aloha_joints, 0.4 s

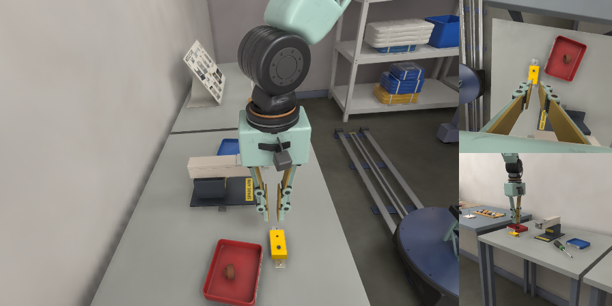R joints -21 54 87 -1 39 -68, 855 312 117, 1 -1 -100, 100 0 1, 19. Torso joints 216. Camera 882 706 570, 11 -80 -58, -99 -6 -11
[-0.367, 0.936, 1.524, -0.023, 0.681, -1.181, 0.11, 0.216]

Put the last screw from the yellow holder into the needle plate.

[-0.399, 0.997, 1.511, 0.003, 0.631, -1.169, 0.11, 0.216]
